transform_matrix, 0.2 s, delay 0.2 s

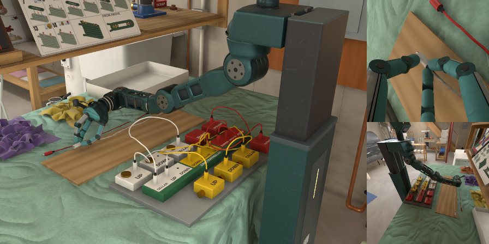R 633 177 839, 2 71 -70, -1 -70 -71, 12, tips 0 -23 153, 9 5 150, -9 5 150. Base. Camera -465 1075 1549, 53 -74 -42, -81 -59 2
matrix: 1.000 -0.012 0.018 0.633 -0.021 -0.702 0.712 0.177 0.004 -0.712 -0.702 0.839; gripper: 0.012; thumb: 0.000 -0.023 0.153; index: 0.009 0.005 0.150; middle: -0.009 0.005 0.150
base: 0.000 0.000 0.000

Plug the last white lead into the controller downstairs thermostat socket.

matrix: 0.984 0.127 -0.125 0.590 0.178 -0.691 0.700 0.125 0.002 -0.712 -0.703 0.866; gripper: 0.000; index: -0.004 -0.002 0.141; middle: 0.002 0.000 0.143
